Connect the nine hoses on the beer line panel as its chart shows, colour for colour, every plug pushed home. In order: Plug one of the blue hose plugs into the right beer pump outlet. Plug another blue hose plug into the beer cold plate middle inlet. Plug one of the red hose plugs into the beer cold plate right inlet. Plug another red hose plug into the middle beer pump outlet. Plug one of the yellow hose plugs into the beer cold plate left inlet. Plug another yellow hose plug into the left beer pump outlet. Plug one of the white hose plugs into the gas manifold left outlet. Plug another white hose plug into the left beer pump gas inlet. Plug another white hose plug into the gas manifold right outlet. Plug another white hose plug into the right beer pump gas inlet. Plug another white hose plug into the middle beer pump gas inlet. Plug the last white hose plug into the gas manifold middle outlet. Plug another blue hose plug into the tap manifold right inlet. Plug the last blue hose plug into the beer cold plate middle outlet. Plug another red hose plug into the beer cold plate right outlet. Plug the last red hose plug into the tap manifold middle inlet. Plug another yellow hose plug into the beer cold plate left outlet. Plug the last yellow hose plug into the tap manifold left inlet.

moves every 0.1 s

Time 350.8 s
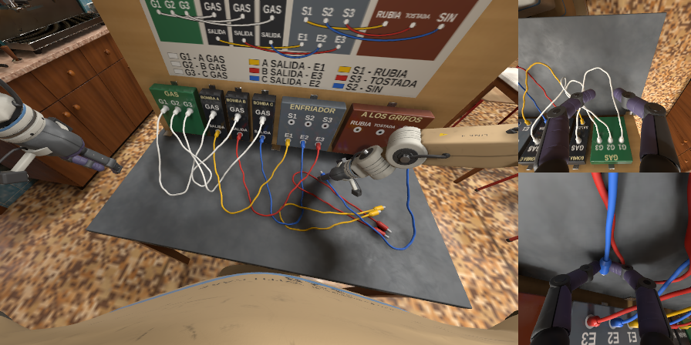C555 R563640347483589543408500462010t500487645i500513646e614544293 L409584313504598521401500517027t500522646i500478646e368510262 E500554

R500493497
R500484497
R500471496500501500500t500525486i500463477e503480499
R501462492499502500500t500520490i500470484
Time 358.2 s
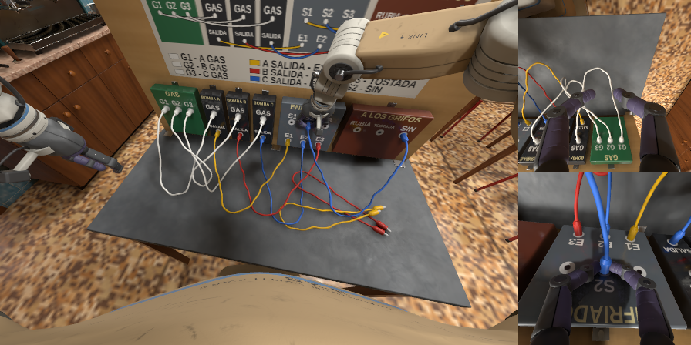C555 R543601375505589545401500512009t500488645i500514646e573518306 L409584314504598521401500517027t500522646i500478646e369510263 E500554

R502498499t500501500i500499500
R502498499t500498500i500502500
R501496498t500496500i500503500
R500491493t500493500i500505500
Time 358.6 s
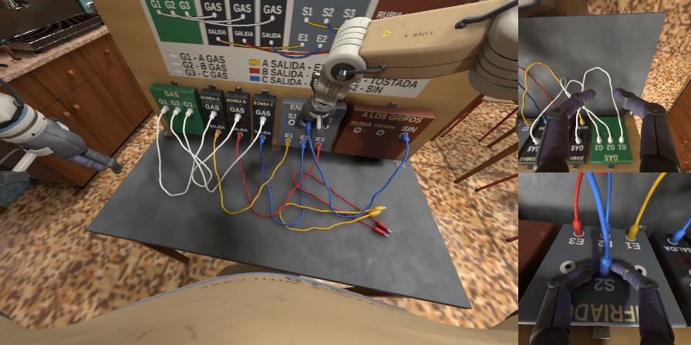C555 R543600373505589546401500512016t500484645i500517646e574517304 L409584313504598521401500517027t500522646i500478646e369510262 E500554

R499484487t500493500i500505500
R499480484
R499480484
R499487489t500499501e498489496
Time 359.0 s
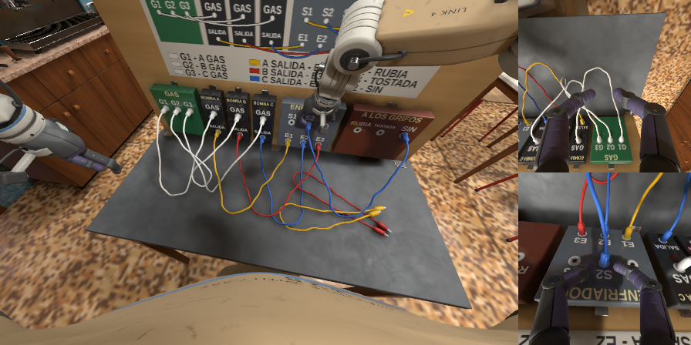C555 R542594369505588547401499512027t500478645i500521646e577512302 L409584313504598521401500517027t500522646i500478646e368510262 E500554

R500493494
hold
hold
hold
R509500495500503500500
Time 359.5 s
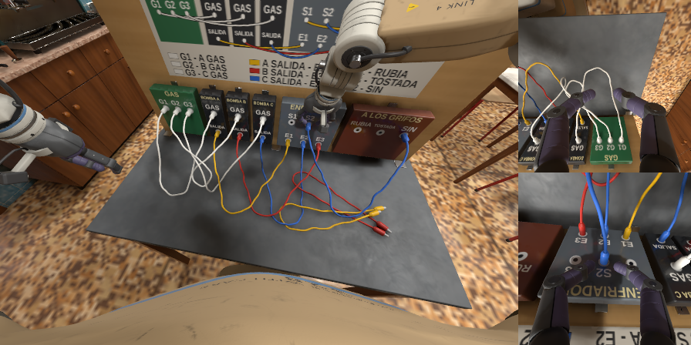C555 R542592367505589546401500512027t500478646i500522646e576510301 L409584313504598521401500517027t500522646i500478646e369510262 E500554

R518500492499506500500
R528501488499510500500
R536502485499513500500
R541503483498515500500
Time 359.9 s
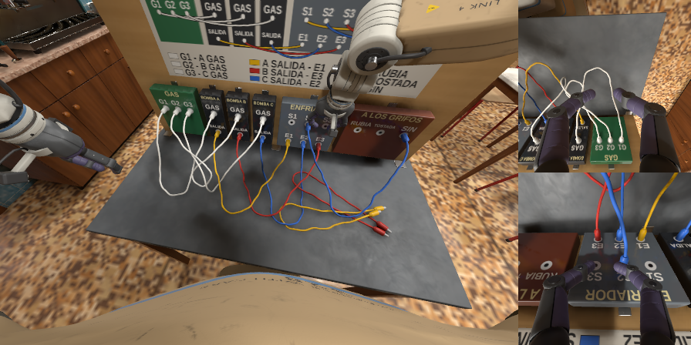C555 R553593363511589544403500525027t500478646i500522646e583509300 L409584313504598521401500517027t500522646i500478646e369510262 E500554

R542503483498515500500
R539502483498514501500
R535502485498512501500e518500494
R526501489499509500500e510498495
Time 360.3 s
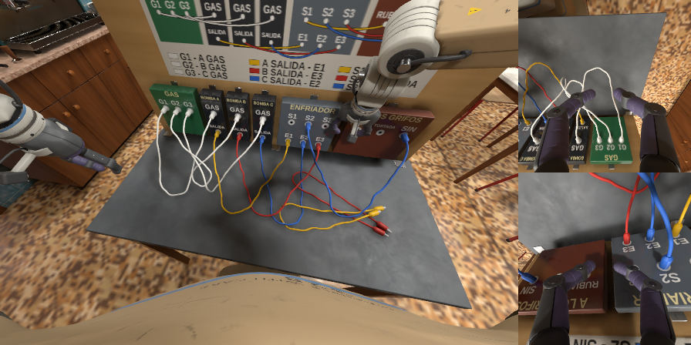C555 R569595357518590539410499544027t500478646i500522646e593509297 L409584313504598521401500517027t500522646i500478646e368510262 E500554

R518501492499507500500
R509500495
R504499498
hold
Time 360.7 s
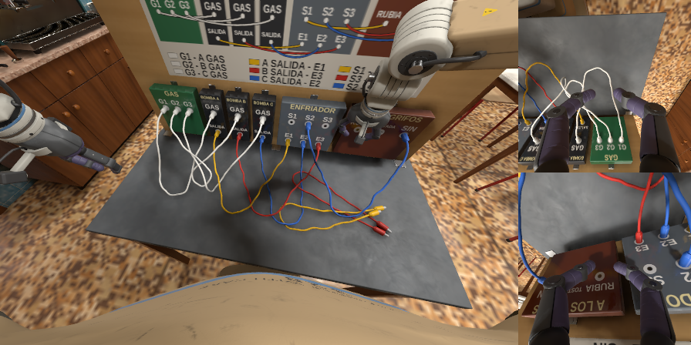C555 R574595355521591537413500550027t500478646i500522646e595509296 L409583313504598521401500517027t500522646i500478646e368510262 E500554

hold
B500501500
B500508497
B501521489
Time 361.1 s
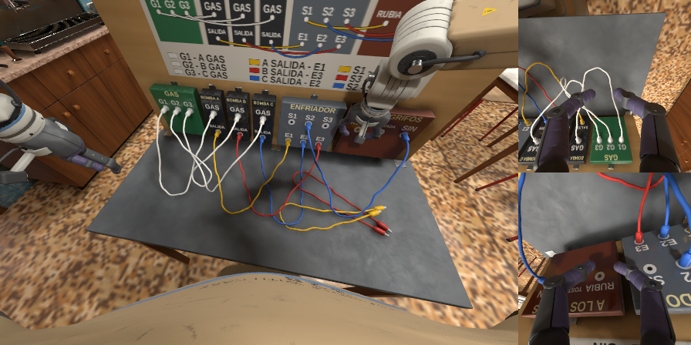C555 R574595355521591537413500550027t500478646i500522646e594509296 L409583313504598521401500517027t500522646i500478646e367510262 E500554

B503535481
R495497499500500499500 B504546475
B505555471
B505559468
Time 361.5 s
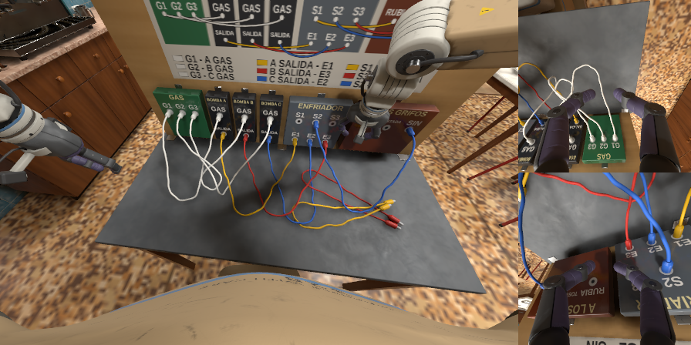C555 R573595355521591537413500549027t500478646i500522646e594509297 L408584313504598521401500517027t500522646i500478646e368510262 E500554

B506560467
B505554471
B504548474
B503537480
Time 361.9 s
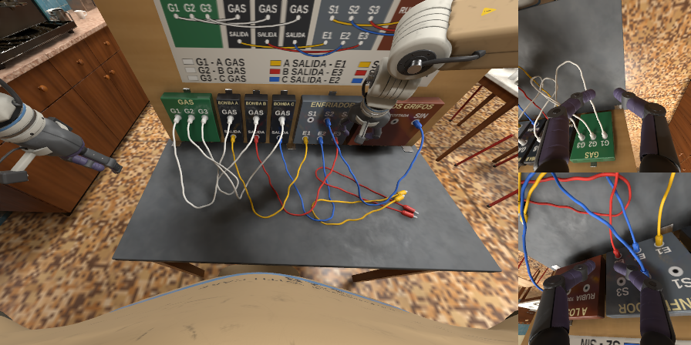C555 R574595355521591537413500550027t500478646i500522646e596509296 L409584313504598521401501517027t500522646i500478646e369510262 E500554

B502523488
hold
hold
hold
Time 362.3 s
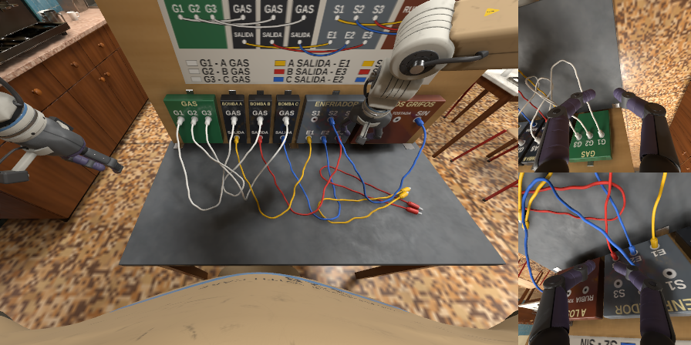C555 R575595355521591537413500550027t500478646i500522646e596509296 L410583313504598521401500517027t500522646i500478646e369509262 E500554

hold
hold
hold
hold
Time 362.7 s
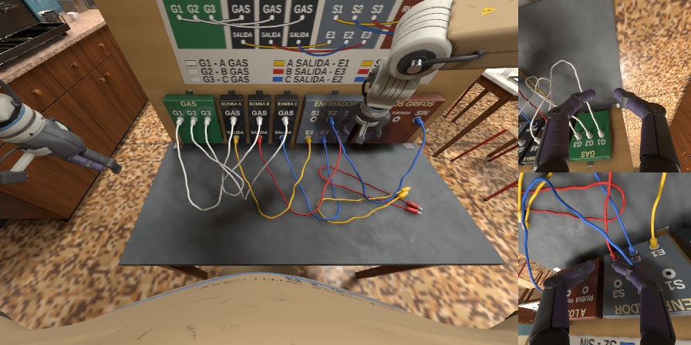C555 R574595355521591537413500550027t500478646i500522646e595509296 L409584313504598521401500517027t500522646i500478646e369510262 E500554

hold
R510502494500503500500
R519505489500506500500
R529509484499509501500
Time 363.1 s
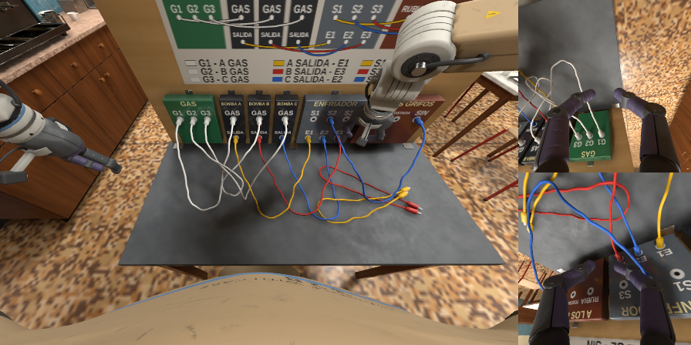C555 R577596353523591536415500553027t500478646i500522646e598509296 L409583313504598521401500517027t500522646i500478646e368510262 E500554

R537511481499511501500
R540512479499512501500
R540512478499513501500
R540512479498513501500e522507488
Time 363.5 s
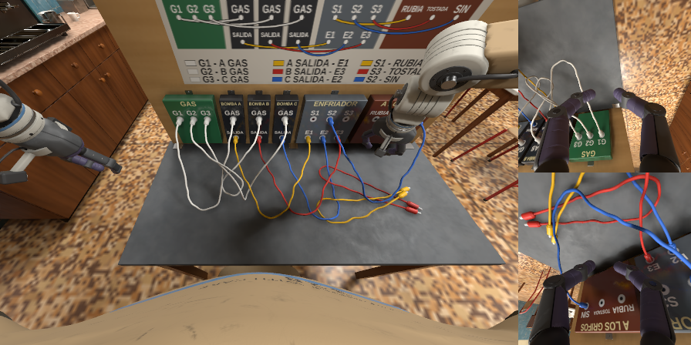C555 R593601345527592530426500567027t500478646i500522646e609513291 L409583313504598521401500517027t500522646i500478646e368510262 E500554

R540512479498513501500e521507487
R539512479499513501500e522509486
R539512480499512501500e521509485
R540512480499512501500e521511484
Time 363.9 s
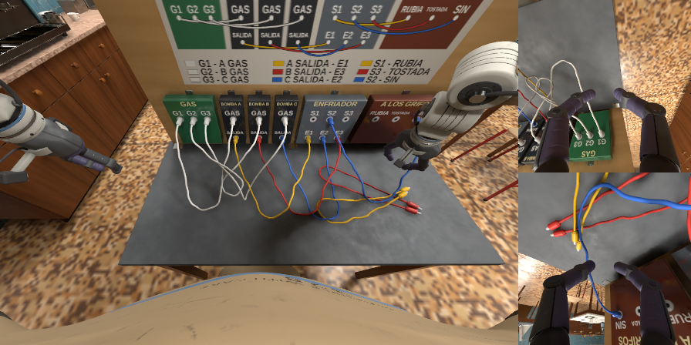C555 R608606337530593524438500578027t500478646i500522646e619516284 L409584313504598521401500517027t500522646i500478646e368510262 E500554

R540512479499513501500e520511483
R540512479500513501500e521517482
R538512480500512501500e521519480
R537515480499512501500
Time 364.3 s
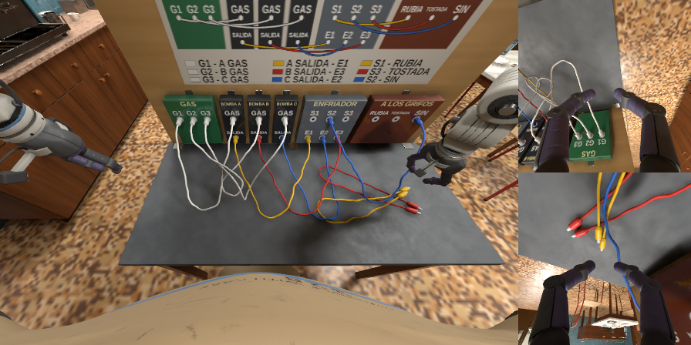C555 R627613328531594516455499589027t500478646i500522646e628523276 L409583313504598521401500517027t500522646i500478646e368510262 E500554

R535518481499512501500
R523526490500509500500
R508532500500506500500e498524509
R494526512e490522520
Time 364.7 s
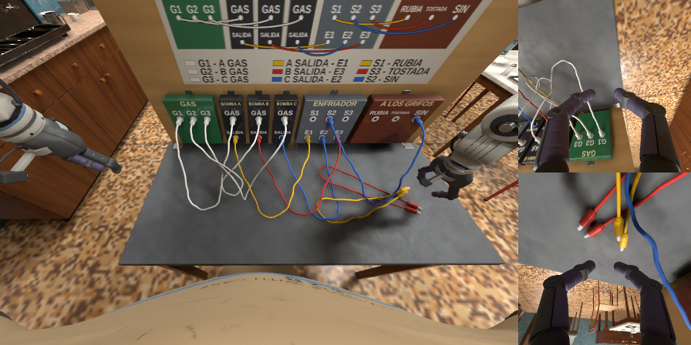C555 R637624324532594511468500595027t500478646i500522646e631531274 L409583313504598521401500517027t500522646i500478646e368510262 E500554

R486515521
R486505519501500500500
R491501511
R496499504
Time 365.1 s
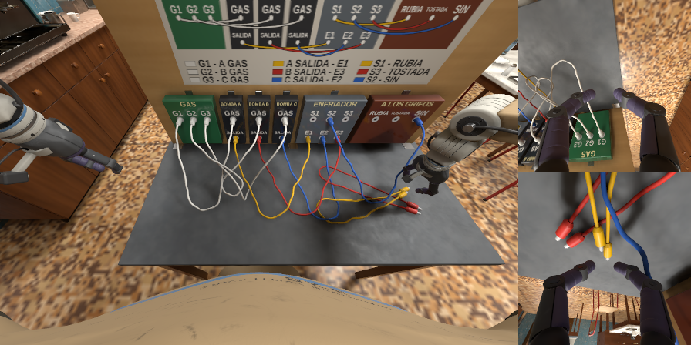C555 R633629331532594510469500595027t500478646i500522646e626534281 L409584313504598521401500517027t500522646i500478646e368510262 E500554

R498498501
hold
hold
hold
R500499499
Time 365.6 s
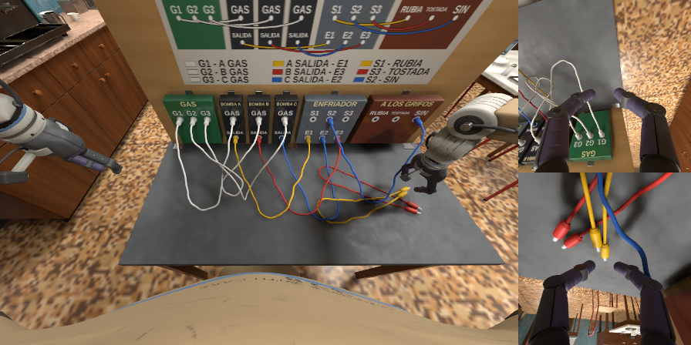C555 R632629332532594511469500595027t500478646i500522646e625534282 L409584313504598521401500517027t500522646i500478646e368510262 E500554

R501500500t500501499
R507505502500498500500t500506498i500494498
R512512505500496500500t500502500i500498500e500513501 Le501501502
R513520506500496500500t500506499i500492498
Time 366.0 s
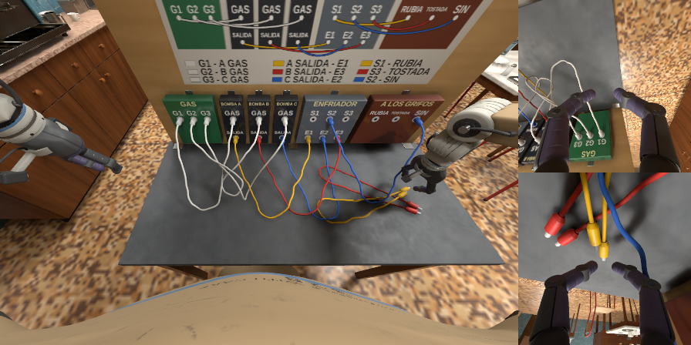C555 R636633334532594511465500594021t500481645i500519645e625537282 L409583313504598521401500517027t500522646i500478646e368510262 E500554

R511523504501497500500t500498501i500502501
R506517502501498499500t500498501i500502501
R501510500t500497501
R496503498i500502501
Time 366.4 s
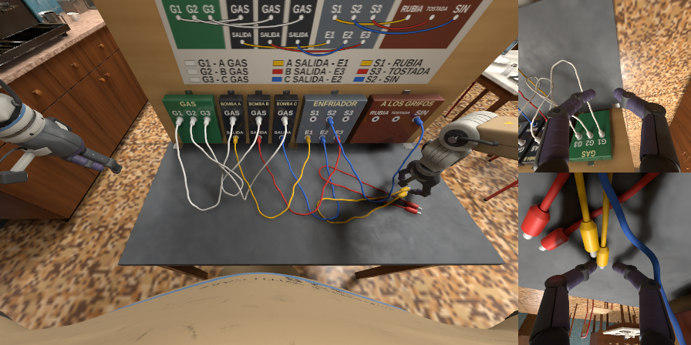C555 R638640335532594513463500593023t500480646i500519646e624542283 L409583313504598521401500517027t500522646i500478646e368510262 E500554

R493500496
R490500494
R488500494
R489500494
